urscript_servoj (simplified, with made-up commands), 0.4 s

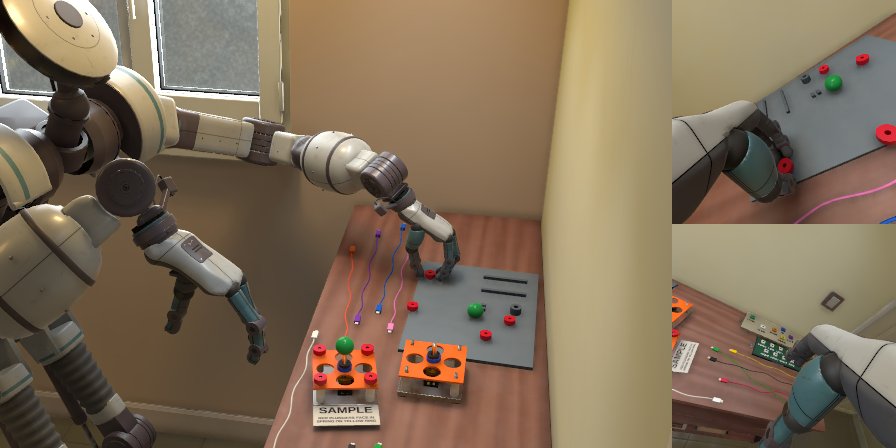R joints 83 65 -30 126 -112 98 -135, 618 -331 319, 0 0 -100, 100 0 0, 119, tips 21 -14 152, 30 130 154, 6 130 155. L joints 47 65 -24 109 42 -71 46, 700 475 28, 0 0 -100, -96 -28 0, 26, tips 22 -35 153, 34 -81 155, 9 -81 155. Torso joints 465. Base. Camera 1216 -1279 1059, -35 82 -45, 92 40 1
right: servoj([1.4487, 1.1420, -0.5222, 2.1963, -1.9624, 1.7109, -2.3554])
right: rq_move(0)
right: set_thumb([0.021, -0.014, 0.152])
right: set_index([0.030, 0.130, 0.154])
right: set_middle([0.006, 0.130, 0.155])
left: servoj([0.8271, 1.1322, -0.4180, 1.9056, 0.7397, -1.2470, 0.8066])
left: rq_move(200)
left: set_thumb([0.022, -0.035, 0.153])
left: set_index([0.034, -0.081, 0.155])
left: set_middle([0.009, -0.081, 0.155])
set_torso([0.465])
set_base([0.000, 0.000, 0.0000])

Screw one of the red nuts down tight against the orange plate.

left: servoj([0.8259, 1.1328, -0.4176, 1.9060, 0.7396, -1.2456, 0.8072])
left: rq_move(226)
left: set_thumb([0.022, -0.041, 0.153])
left: set_index([0.033, -0.073, 0.155])
left: set_middle([0.009, -0.073, 0.155])
